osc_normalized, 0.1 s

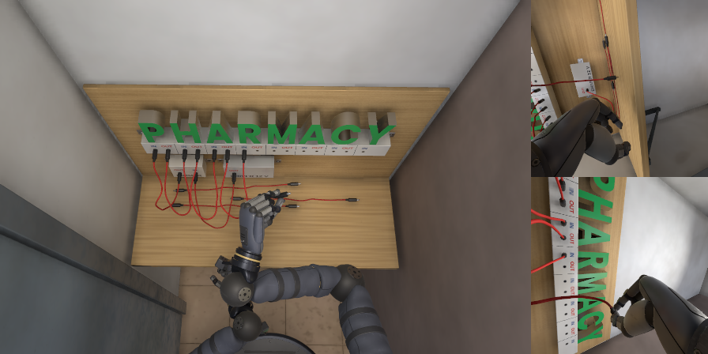R 518 0 382, 69 -71 -15, 60 44 66, 1, tips 14 34 124, 16 55 126, 6 45 62, -10 43 56, -22 42 51. L 406 161 48, 33 75 -57, -91 41 1, 16, tips 15 -25 124, 15 -68 126, 6 -44 74, -10 -41 66, -22 -39 60. Base. Camera 190 21 1287, 39 1 -92, 2 -100 0

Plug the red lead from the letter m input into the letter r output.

[0.000, 0.000, 0.000, 0.000, 0.000, 0.000, 1.00, 0.000, 0.000, 0.000, 0.000, 0.000, 0.000, 0.000, 0.000, 0.000, 0.000, 0.000, 0.000, 0.000, 0.000, 0.000, 0.000, 0.000, 0.000, 0.000, 0.000, 0.000, 0.66, 0.000, 0.000, 0.000, 0.000, 0.000, 0.000, 0.000, 0.000, 0.000, 0.000, 0.000, 0.000, 0.000, 0.000, 0.000, 0.000, 0.000, 0.000]
